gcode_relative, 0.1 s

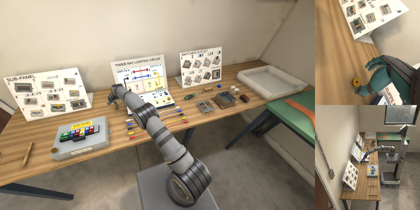R 669 247 57, 0 0 -100, 87 49 0, 57, tips 12 4 104, 20 73 105, 5 74 105. Base. Camera 15 134 681, 64 -22 -74, -32 -95 0

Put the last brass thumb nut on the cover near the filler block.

G91 G1 X-0.4 Y-1.0 Z-1.9 A0.0 B0.0 C0.0 S56.9
